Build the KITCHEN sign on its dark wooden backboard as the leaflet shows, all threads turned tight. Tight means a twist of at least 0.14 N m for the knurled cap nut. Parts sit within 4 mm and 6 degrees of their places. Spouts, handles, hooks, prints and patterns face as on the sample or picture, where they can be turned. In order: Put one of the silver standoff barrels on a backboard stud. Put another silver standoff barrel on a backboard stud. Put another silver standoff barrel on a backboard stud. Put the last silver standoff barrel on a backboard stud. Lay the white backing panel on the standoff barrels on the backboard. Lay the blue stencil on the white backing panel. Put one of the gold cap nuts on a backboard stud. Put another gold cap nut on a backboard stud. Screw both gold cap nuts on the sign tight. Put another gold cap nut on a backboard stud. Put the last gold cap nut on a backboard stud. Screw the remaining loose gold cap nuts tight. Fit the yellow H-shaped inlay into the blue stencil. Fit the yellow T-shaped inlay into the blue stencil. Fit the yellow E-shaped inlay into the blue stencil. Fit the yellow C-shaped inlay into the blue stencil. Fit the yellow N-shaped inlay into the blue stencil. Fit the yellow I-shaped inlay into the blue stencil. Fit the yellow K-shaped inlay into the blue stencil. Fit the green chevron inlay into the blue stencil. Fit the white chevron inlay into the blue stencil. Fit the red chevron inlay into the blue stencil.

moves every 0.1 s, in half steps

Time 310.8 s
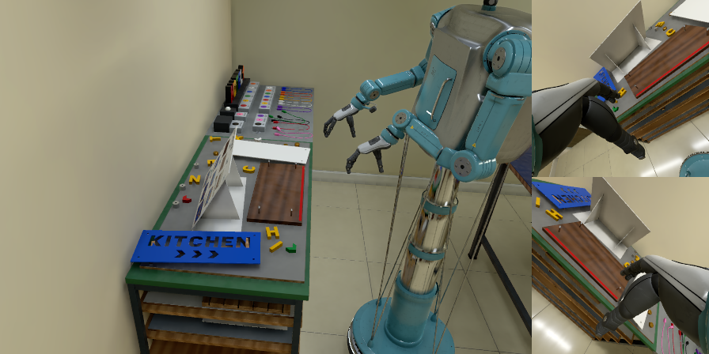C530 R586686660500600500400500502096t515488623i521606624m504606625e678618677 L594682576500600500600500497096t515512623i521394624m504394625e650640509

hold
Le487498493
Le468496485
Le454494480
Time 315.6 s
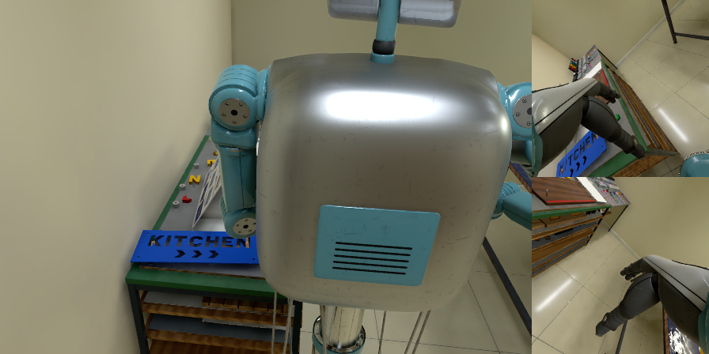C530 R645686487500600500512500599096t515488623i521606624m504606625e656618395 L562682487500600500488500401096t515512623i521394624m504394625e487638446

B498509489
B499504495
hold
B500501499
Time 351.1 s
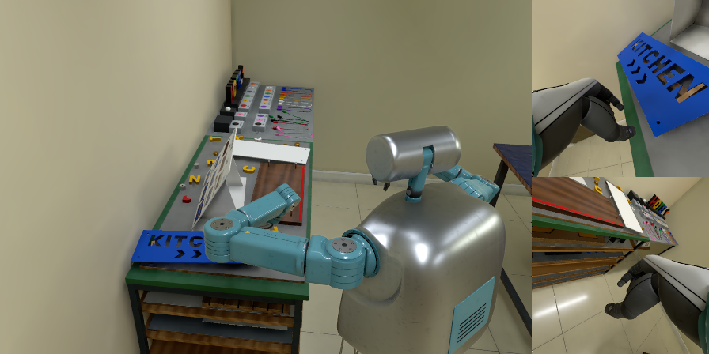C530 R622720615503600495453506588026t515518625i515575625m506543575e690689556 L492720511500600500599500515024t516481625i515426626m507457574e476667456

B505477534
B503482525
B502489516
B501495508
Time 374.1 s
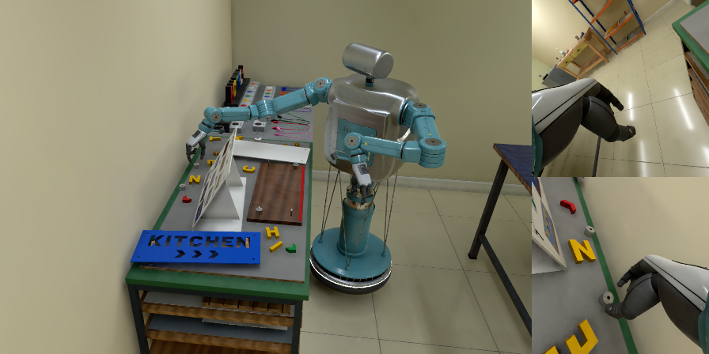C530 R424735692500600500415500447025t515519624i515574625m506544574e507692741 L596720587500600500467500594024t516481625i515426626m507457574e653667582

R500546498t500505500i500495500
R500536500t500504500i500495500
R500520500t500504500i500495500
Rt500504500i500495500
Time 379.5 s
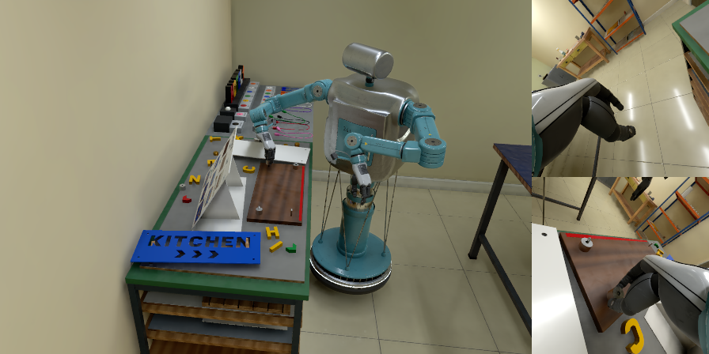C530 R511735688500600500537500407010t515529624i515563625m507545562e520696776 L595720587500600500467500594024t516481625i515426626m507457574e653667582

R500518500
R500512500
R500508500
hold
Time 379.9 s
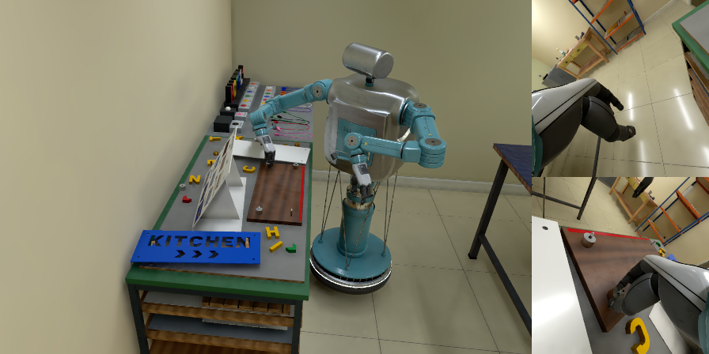C530 R511738688500600500537500407010t515529624i515563625m507545562e521697776 L595720587500600500467500594024t516481625i515426626m507457574e653667582

hold
R500500500500498500500t500512497i502489497
R500502500t500504499i501496499
Rt500499500i500501500
R500500500t500499500i500501500
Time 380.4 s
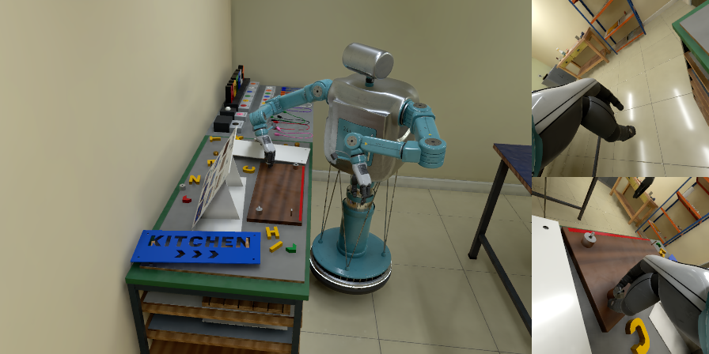C530 R511738688500600500538500408012t515528624i515564625m507545562e521697776 L596720587500600500467500594024t516481625i515426626m507457574e653667582

R500498500t500498500i500501500
R500490500t500498500i500502500
R500456500t500494500i500505500m500499502
R500428500t500493500i500508500m500499506
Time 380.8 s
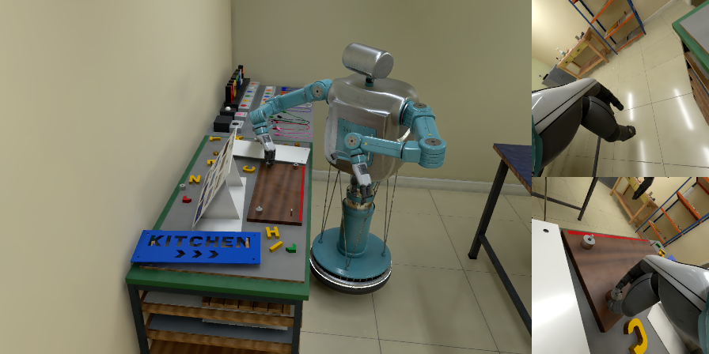C530 R511734688500600500538500408016t515525624i515567625m507545563e520696776 L595720587500600500467500594024t516481625i515426626m507457574e653667582

R500444500t500495500m500499508
Rm500499507
R498498500500502500500m499500506
hold
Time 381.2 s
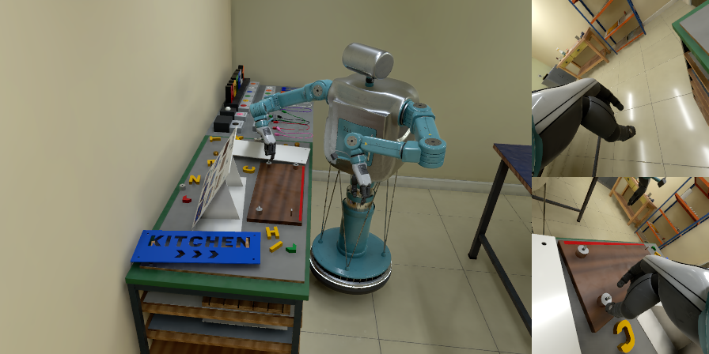C530 R511727688500600500538500407023t515520624i515574625m507543572e518693776 L595720587500600500467500594024t516481625i515426626m507457574e653667582

R500500500
Rm500500501
R482500506498498504500t500499500i500501500
R453500514495498513500
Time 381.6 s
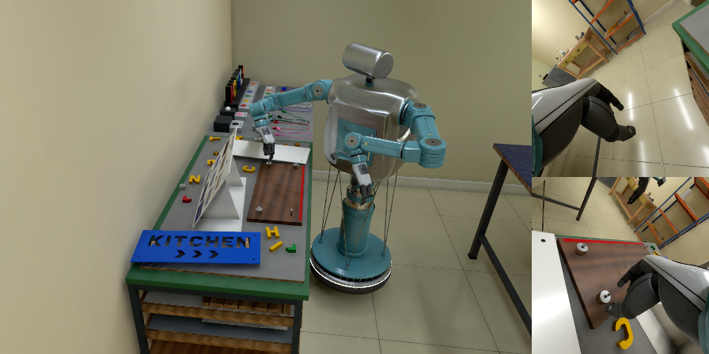C530 R508727689498600499538500408024t515520624i515574625m506543574e518693776 L595720587500600500467500594024t516481625i515426626m507457574e653667582

R424500523492498519500
R406500527490498525500t500499500
R398502528488498527500
R396502524488498527500
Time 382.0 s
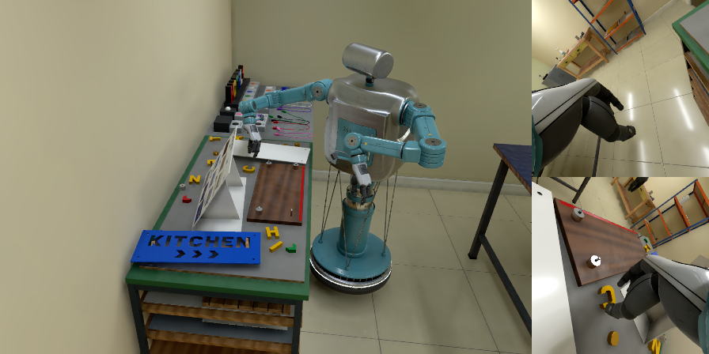C530 R488727694481598491540499408025t515519624i515575625m506543574e519690780 L595720587500600500467500594024t516481625i515426626m507457574e653667582

R393502518488498527500
R392500510489498529500
R393502498489498529500
R394504486488498527500
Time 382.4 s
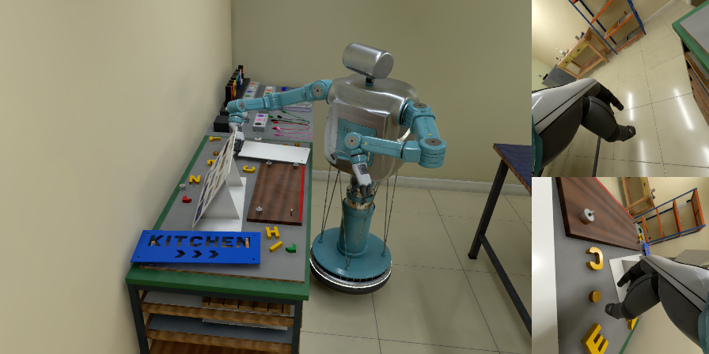C530 R465727695462591482541499409026t515519624i515575625m506543574e518693776 L596720587500600500467500594024t516481625i515426626m507457574e653667582

R395506476488498527500
R399506467489498529500
R402506459489498529500
R403506455488498527500
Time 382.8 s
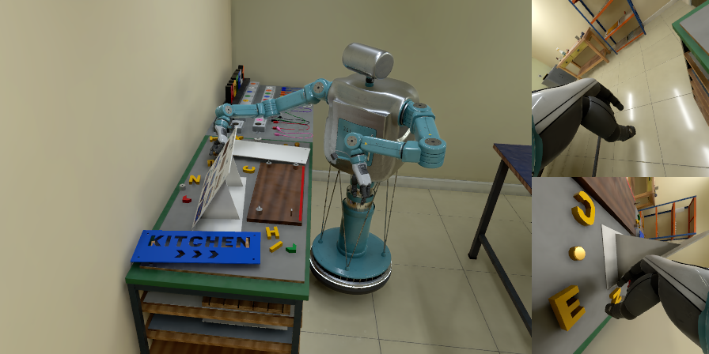C530 R443728687446580474543500410026t515519624i515575625m506543574e514697763 L595720587500600500467500594024t516481625i515426626m507457574e653667582

R414506456488498525500
R426504463490498521500
R449502475493498515500
R477500486497500508500
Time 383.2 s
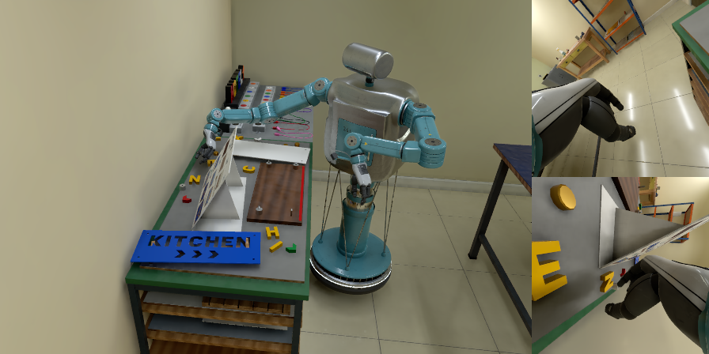C530 R429729681437571468545499411026t515519624i515575625m506543574e510697747 L595720587500600500467500594024t516481625i515426626m507457574e653667582

hold
hold
hold
R500500502
R499500506 B500500501
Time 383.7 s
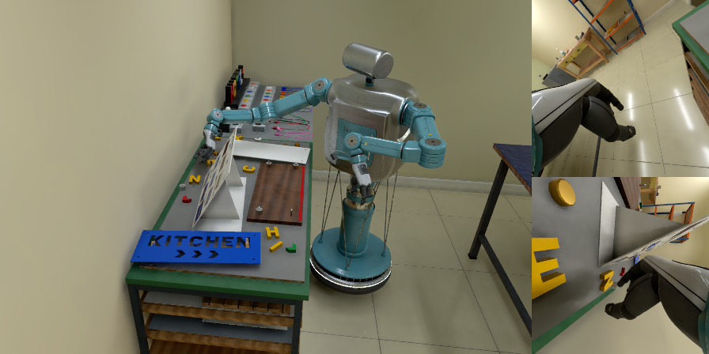C530 R429729681436570468544500410026t515519624i515575625m506543574e510697747 L595720587500600500467500594024t516481625i515426626m507457574e653667582

R499500514500502500500 B501500503
R500500522 B502501506
R501500530500504500500 B503501508
R499500536500504500500 B504502510
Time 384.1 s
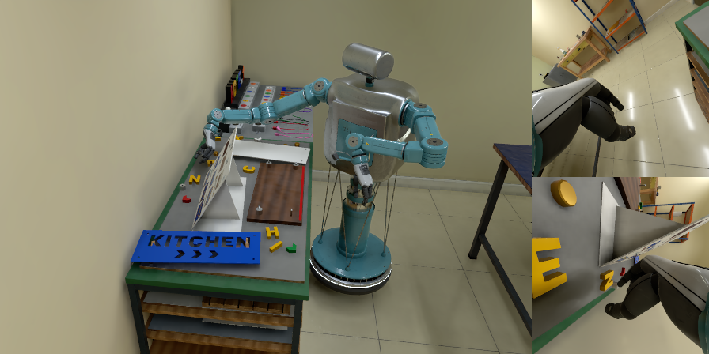C530 R429728681436570468544500410026t515519624i515575625m506543574e509698748 L597720586500600500465500594024t516481625i515426626m507457574e655667582

R498500546500506500500 B505502512
R499500552502506500500 B506502515
R499500558500506500500 B506502517
R500502566500506500500 B507503518
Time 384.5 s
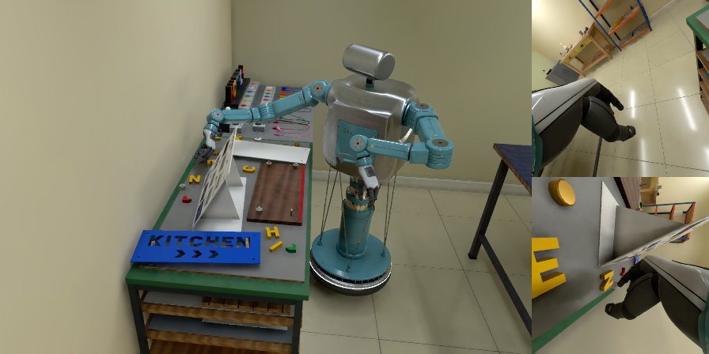C530 R429729680436571469544500410026t515519624i515575625m506543574e509698748 L602720582500600500461500592024t516481625i515426626m507457574e659667580

R501500572500508500500 B508503519
R499500574500510500500 B508503520
R499500578500510500500 B508503521
R500500582500508500500 B509503522
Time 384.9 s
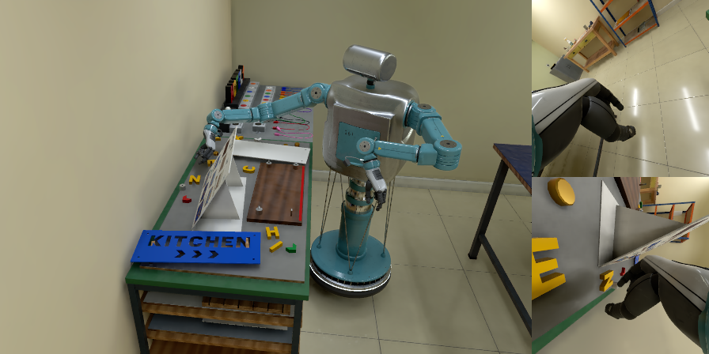C530 R429729680436570469544500410026t515519624i515575625m506543574e509697749 L608720577500600500455500590024t516481625i515426626m507457574e666667579

R500500584500508500500 B509504523
R500502584500510500500 B509504523
R500500586500510500500e523492554 B509503523
R498500587502510500500 B509503524
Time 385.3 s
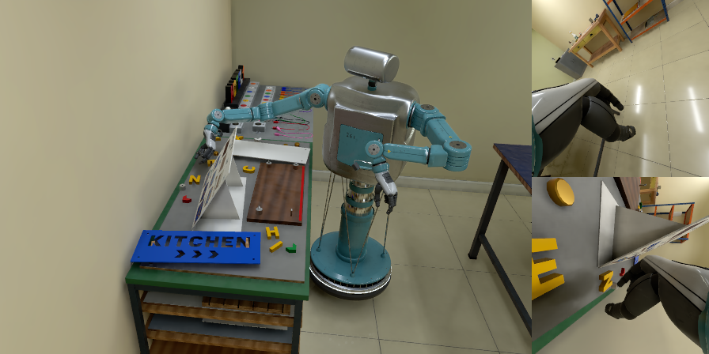C530 R429728680436570468544500410026t515519624i515575625m506543574e509696748 L617720571500600500449500586024t516481625i515426626m507457574e674667577

R498500585502510500500 B509504523
R500500582500510500500 B509504522
R499500580500508500500 B509503521
R499502576500508500500 B508503521
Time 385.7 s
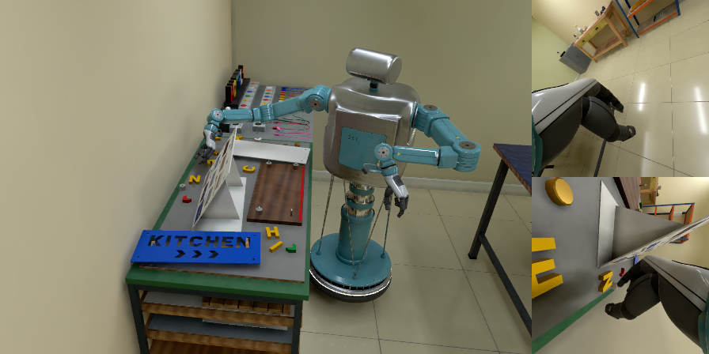C530 R429728680436570468545500411026t515519624i515575625m506543574e510697744 L625720567500600500443500582024t516481625i515426626m507457574e682667576

R499502570500508500500 B507503519
R500500564502508500500 B507503518
R499500558502508500500 B506502516
R497500553500506500500 B506502514
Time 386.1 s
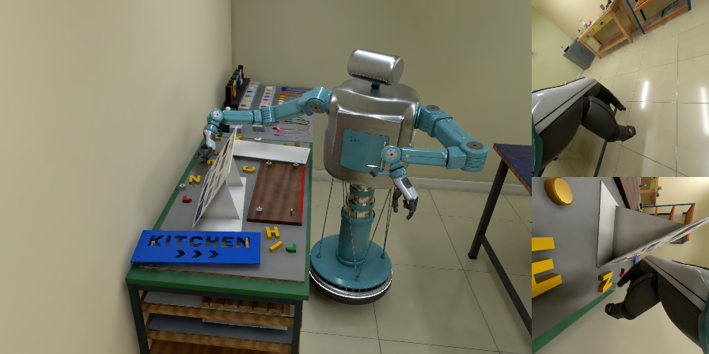C530 R429728679436570468545500411026t515519624i515575625m506543574e512699739 L632720563500600500439500579024t516481625i515426626m507457574e688667576

R498502546500504500500 B505502512
R499500536500504500500 B504501510
R501500528500504500500e507496515 B503501508
R498502522 B502501506
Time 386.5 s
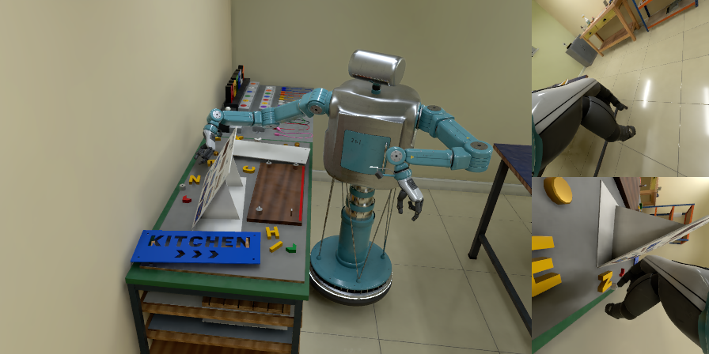C530 R429728679437570468545500411026t515519624i515575625m506543574e513699737 L636720562500600500436500577024t516481625i515426626m507457574e691667576

R499500512500502500500
hold
hold
hold
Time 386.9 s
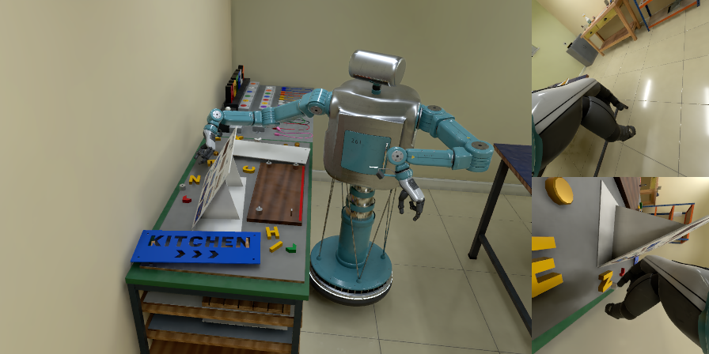C530 R429728680436570468545500410026t515519624i515575625m506543574e513699737 L636720561500600500436500577024t516481625i515426626m507457574e692667576

hold
R489504469
R476510434
R467512407
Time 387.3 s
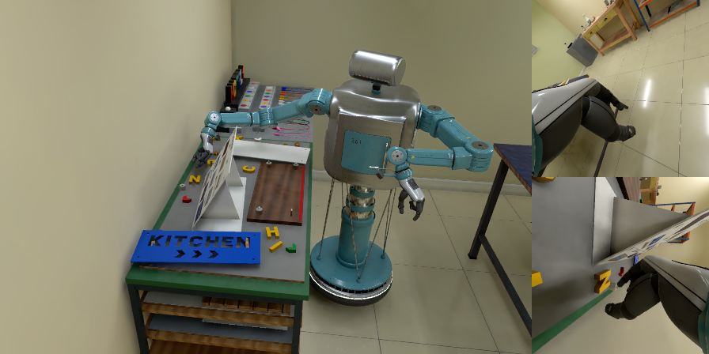C530 R426730671437570468545500411026t515519624i515575625m506543574e510698733 L636720561500600500436500577024t516481625i515426626m507457574e692667576

R464514399500498500500
R464512399
R465512405
R470510414
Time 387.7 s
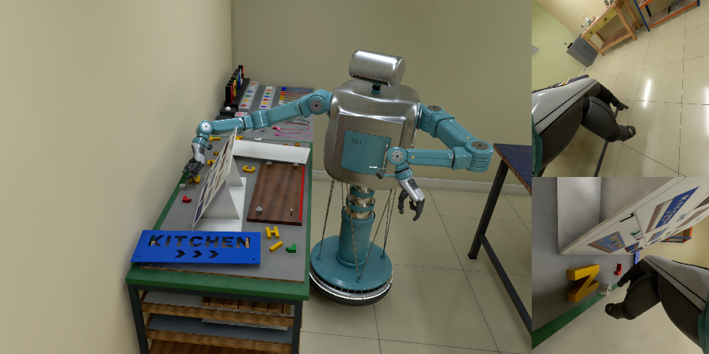C530 R419733650437571468545500411026t515519624i515575625m506543574e501695717 L636720561500600500436500577024t516481625i515426626m507457574e692667576

R473508428
R486506455
hold
hold
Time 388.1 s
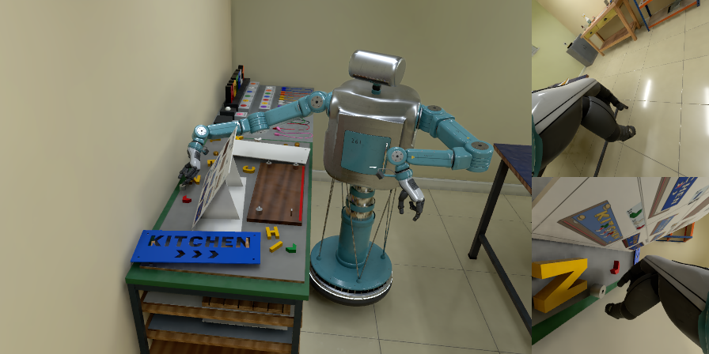C530 R416734643437570468545500411026t515519624i515575625m506543574e498694706 L636720561500600500436500577024t516481625i515426626m507457574e692667576

hold
R500500500
R500510500t500505500i500495500
R500528500502500500500
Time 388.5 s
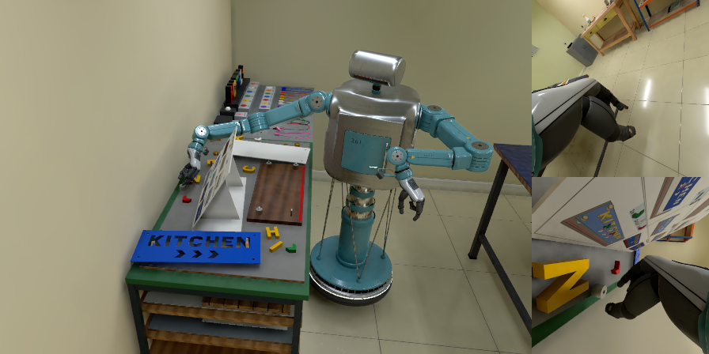C530 R416735643437570468545500411022t515521624i515573625m506543574e498694706 L636720561500600500436500577024t516481625i515426626m507457574e692667576

R500542500t500505500i500495500
R498542500t500504500i500495500
R498530500t500504500i500495500
R500514500t500504500i500495500
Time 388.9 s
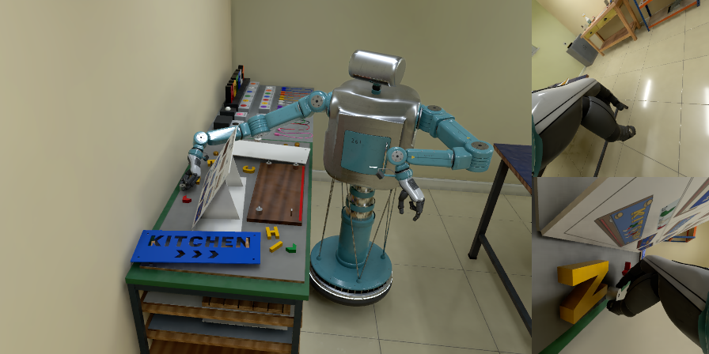C530 R416742643437571468546500411015t515525624i516568626m506543574e498696702 L636720561500600500436500577024t516481625i515426626m507457574e692667576

Rt500504500i500495500
Rt500504500i500495500
Rt500502499i500497499
Rt501508498i501492498m500500499
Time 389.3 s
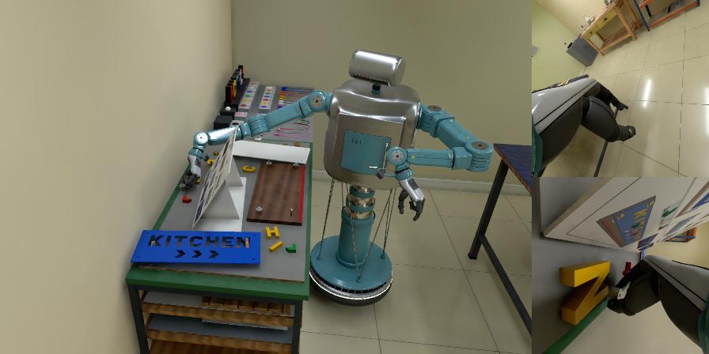C530 R416743643437571468545501411012t515527624i515564626m506543574e498696702 L636720561500600500436500577024t516481625i515426626m507457574e692667576

Rt501514496i502487496m500500497
Rt501516495i502485495
Rt501516495i502485495m500500497
Rt502516496m500500497
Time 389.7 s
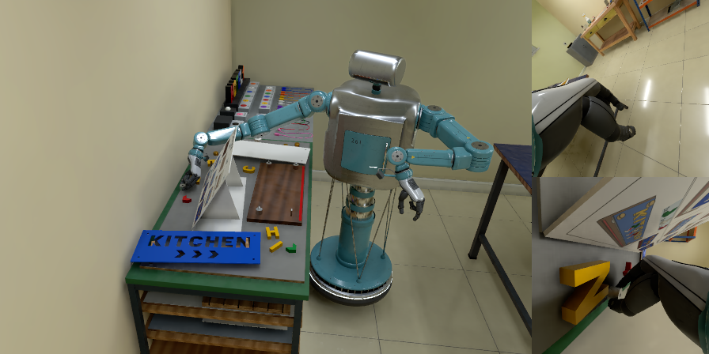C530 R416743643437571468545501411010t515529624i516563625m506543570e498696702 L636720561500600500436500577024t516481625i515426626m507457574e692667576

Rm500500497
R500496500m500500497
R500470500
R500436500m500500497
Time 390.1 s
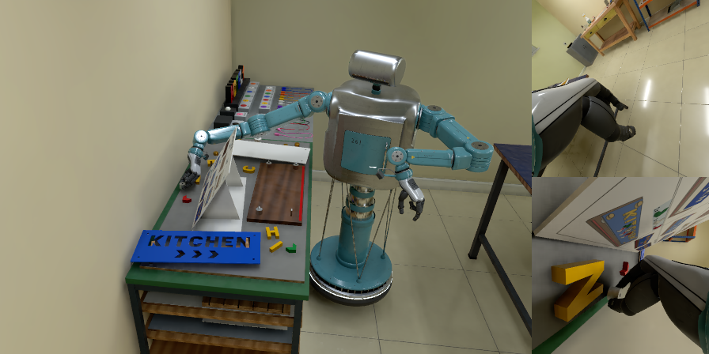C530 R416738643437571468545501411010t515529624i516563625m506544567e498696703 L636720561500600500436500577024t516481625i515426626m507457574e692667576

R504408500e490466541
R508396499m500500497
R512390497500498498500
R514390495
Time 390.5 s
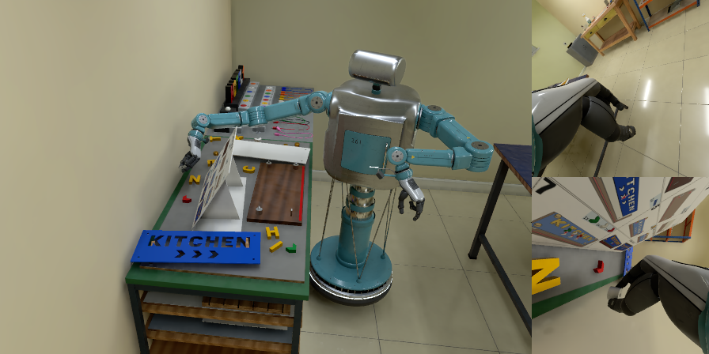C530 R418717642437571468546500411010t515529624i516563625m506544564e496688711 L636720561500600500436500577024t516481625i515426626m507457574e692667576

R519392488m500501499
R528394481
R536398477
R542404472500498500500e493452515
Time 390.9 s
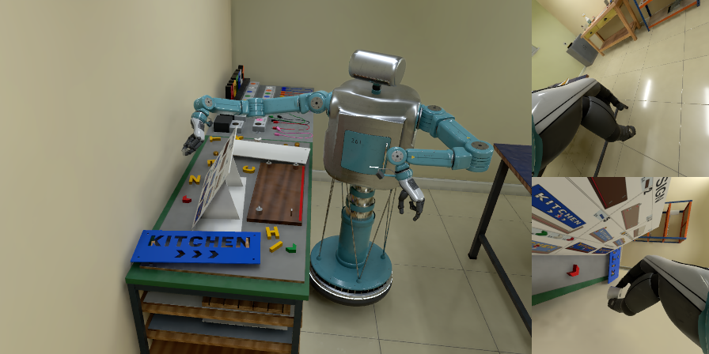C530 R424695638437571468546501411010t515529624i516563625m506545563e494679715 L636720561500600500436500577024t516481625i515426626m507457574e692667576

R549408465e495450513
R555412463498496500500e495450509
R562420458498494500500e496460502
R570430455500494500500e495472492
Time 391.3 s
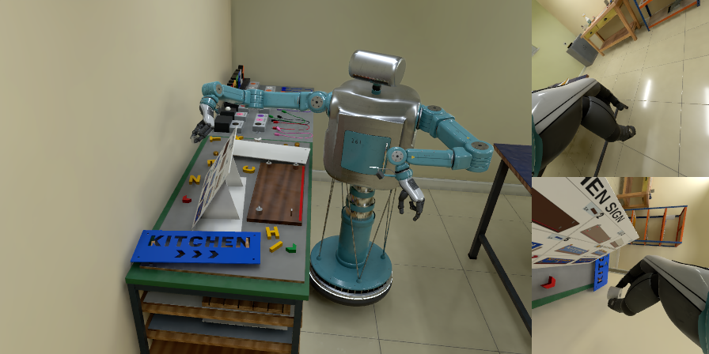C530 R436677630438571466548501412010t515529624i516563625m506545563e493668717 L636720561500600500436500577024t516481625i515426626m507457574e692667576

R578438453500492500500e494488482
R582446452498490500500
R588460452498488498500
R592468449500488500500
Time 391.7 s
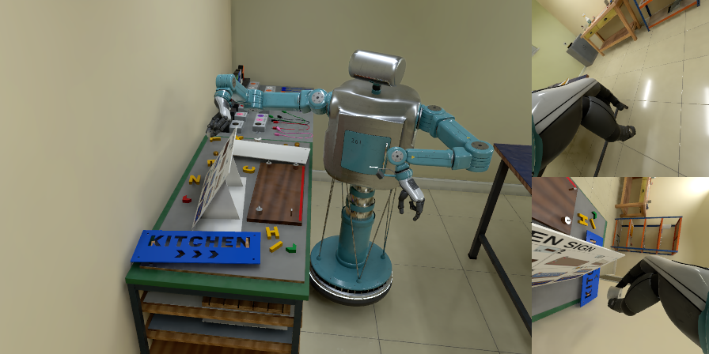C530 R454667620441571462554500416010t515529624i516563625m506545563e492668712 L636720561500600500436500577024t516481625i515426626m507457574e692667576

R594478449500486500500
R596484451500484500500
R598496455500484498500
R598504457500482498500
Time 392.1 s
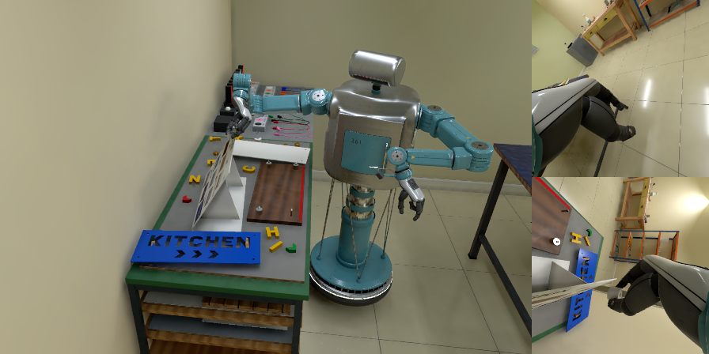C530 R475665609445571456563501422010t515529624i516563625m506545563e491672703 L636720561500600500436500577024t516481625i515426626m507457574e692667576

R598516457500480500500
R597524459498480500500
R595536461500482498500
R591546465500482498500
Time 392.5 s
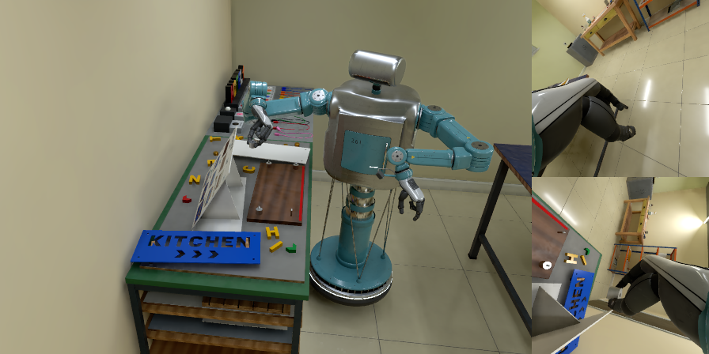C530 R495670601451571449573500431010t515529624i516563625m506545563e492676696 L636720561500600500436500577024t516481625i515426626m507457574e692667576

R585558468500482500500
R580568470500484500500
R574576473500486500500
R568582476500486500500
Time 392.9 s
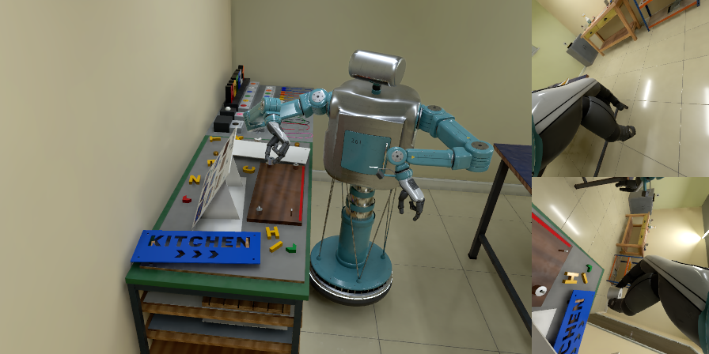C530 R512685595457571444580501440010t515529624i516563625m506545563e493684693 L636720561500600500436500577024t516481625i515426626m507457574e692667576

R564586476500488500500
R560590478500488500500
R556592481500490500500
R553594483500490500500
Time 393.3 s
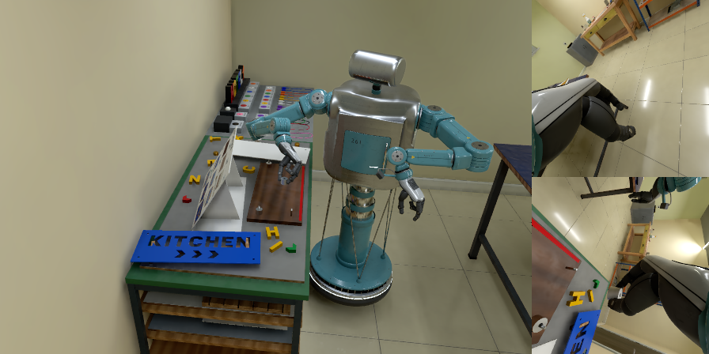C530 R525704590462571441584501446010t515529624i516563625m506545563e497694691 L636720561500600500436500577024t516481625i515426626m507457574e692667576

R547596484500492500500
R539596486500492500500
R523588492
R510574497
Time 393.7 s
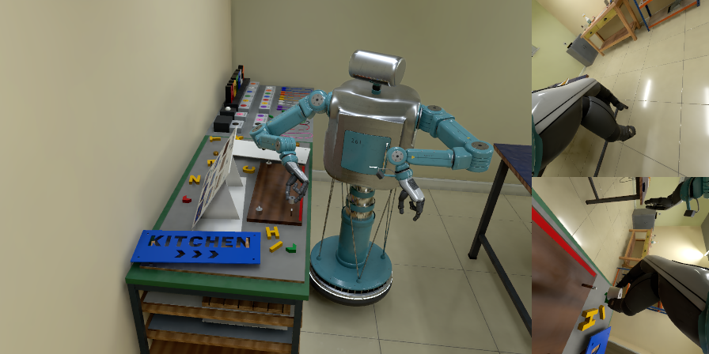C530 R531723587464571439587501450010t515529624i516563625m506545563e502703691 L636720561500600500436500577024t516481625i515426626m507457574e692667576

R502544500
hold
hold
hold
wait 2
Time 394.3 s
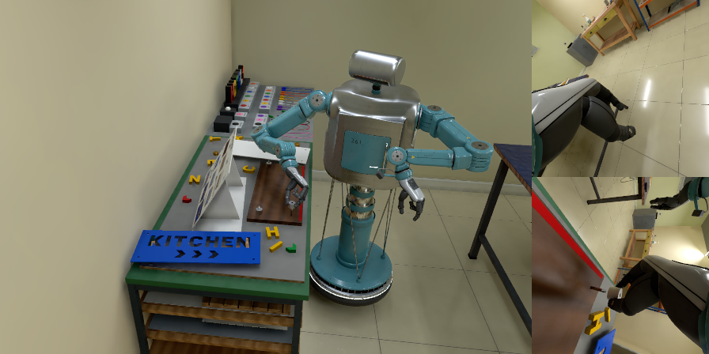C530 R532727587464571439587501450010t515529624i516563625m506545563e503705693 L636720561500600500436500577024t516481625i515426626m507457574e692667576

hold
Rt503516495
hold
hold
R500506500
